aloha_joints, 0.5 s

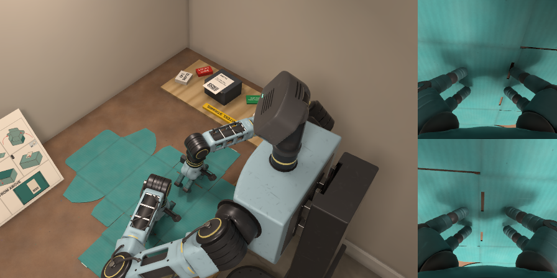R joints 36 33 -65 109 40 -91 -27, 405 -97 8, 13 0 -99, 0 100 0, 54, tips 19 -35 118, 19 35 118, -19 35 119, -19 -35 119. L joints 50 37 -80 109 48 -84 -19, 406 100 9, 13 0 -99, 0 100 0, 64, tips 19 42 121, 19 -38 119, -19 -37 119, -19 37 119. Torso joints 702. Base. Camera -175 670 1311, 37 -56 -74, -82 -57 2
[0.873, 0.639, -1.395, 1.901, 0.842, -1.464, -0.326, 0.57, 0.019, 0.042, 0.121, 0.019, -0.038, 0.119, -0.019, -0.037, 0.119, -0.019, 0.037, 0.119, 0.636, 0.578, -1.137, 1.901, 0.695, -1.586, -0.463, 0.48, 0.019, -0.035, 0.118, 0.019, 0.035, 0.118, -0.019, 0.035, 0.119, -0.019, -0.035, 0.119, 0.702, 0.000, 0.000, 0.000]

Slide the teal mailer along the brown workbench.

[0.873, 0.589, -1.400, 1.859, 0.823, -1.469, -0.301, 0.43, 0.018, 0.033, 0.117, 0.019, -0.043, 0.120, -0.019, -0.036, 0.119, -0.019, 0.037, 0.119, 0.638, 0.603, -1.129, 1.888, 0.706, -1.556, -0.502, 0.50, 0.019, -0.035, 0.119, 0.019, 0.035, 0.118, -0.019, 0.036, 0.119, -0.019, -0.036, 0.119, 0.701, 0.000, 0.000, 0.000]
